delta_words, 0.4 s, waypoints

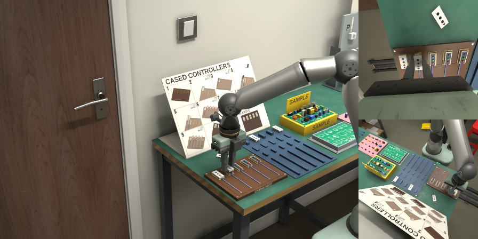R 147 820 1276, -1 100 0, 82 0 57, 20. Camera 857, -1 45 89, 100 2 0

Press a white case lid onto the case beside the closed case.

R down 4 away 1 tipaway 1 tipright 1 close 7
